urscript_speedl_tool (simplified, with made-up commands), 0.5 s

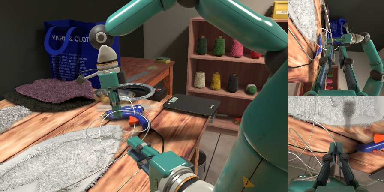R -92 327 682, 14 98 -11, 5 11 99, 1. L -25 287 425, -55 0 83, 0 -100 0, 14. Camera 446, -1 37 93, 100 2 0

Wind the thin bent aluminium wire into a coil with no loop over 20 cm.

right: speedl(in_tool([0.010, 0.003, 0.000, 0.00, 0.00, -0.07]), a=5)
right: rq_move(255)
left: speedl(in_tool([0.000, -0.001, 0.003, 0.00, 0.00, 0.00]), a=5)
left: rq_move(218)
